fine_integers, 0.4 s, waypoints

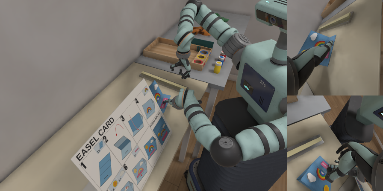R 362 -246 162, 46 -27 -85, -73 43 -53, 35, tips 13 7 93, 13 71 94, 5 36 62. L 405 -127 8, -1 4 -100, -25 97 4, 23, tips 46 -87 62, 23 -121 81, 4 -124 90. Base. Camera 690 540 737, -15 -74 -65, -98 20 0
36211,-24615,16230,-13769,24125,-6958,3466,1292,665,9338,1314,7141,9437,528,3640,6231,40506,-12716,770,3882,-31134,-638,2278,4628,-8729,6208,2274,-12093,8113,414,-12441,9027,0,0,0

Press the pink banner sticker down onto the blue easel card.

36168,-24568,16267,-13763,24120,-6955,3496,1282,644,9331,1316,7160,9440,530,3641,6243,40581,-7571,4582,3868,-31108,-815,2411,4596,-8741,6224,2311,-12019,8182,372,-12765,8708,-2,-14,3
